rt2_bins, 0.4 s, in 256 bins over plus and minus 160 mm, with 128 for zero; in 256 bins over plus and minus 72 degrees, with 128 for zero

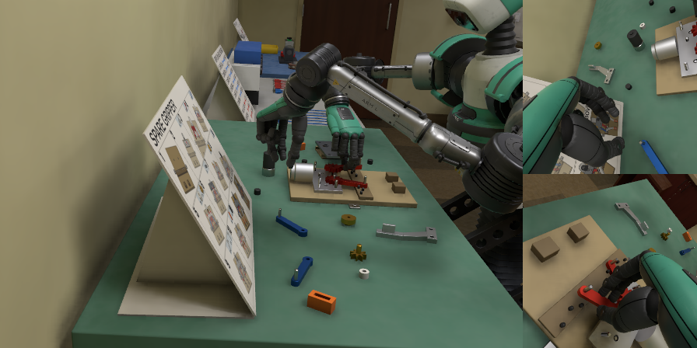R 390 19 52, 0 -2 -100, -33 94 -2, 9, tips 15 34 125, 24 58 126, 6 58 125, -11 43 56, -22 42 51. L 553 243 132, 0 -1 -100, -49 87 -1, 26, tips 15 -26 124, 24 -68 126, 6 -67 125, -10 -40 66, -21 -39 60. Base. Camera 606 1195 446, -1 -94 -35, -100 -1 5

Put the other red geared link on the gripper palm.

0 128 129 126 128 128 128 255 128 128 128 128 128 128 128 128 128 128 128 128 128 128 128 128 128 128 128 128 128 184 128 128 128 128 128 128 128 128 128 128 128 128 128 128 128 128 128 128
